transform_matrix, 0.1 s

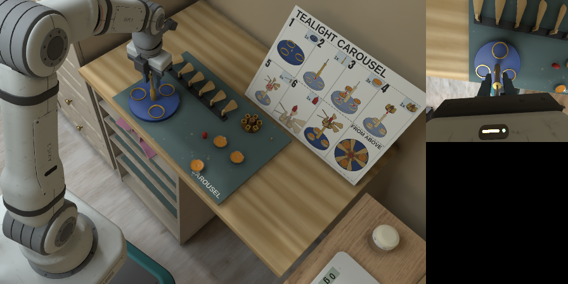R 516 86 109, -1 1 -100, 3 -100 -1, 24. Camera 3 -403 938, 46 25 -85, 56 -83 7
matrix: 0.999 0.035 -0.005 0.516 0.035 -0.999 0.008 0.086 -0.005 -0.008 -1.000 0.109; gripper: 0.024

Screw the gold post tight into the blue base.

matrix: 0.999 0.035 -0.006 0.516 0.036 -0.999 0.008 0.086 -0.005 -0.008 -1.000 0.109; gripper: 0.000
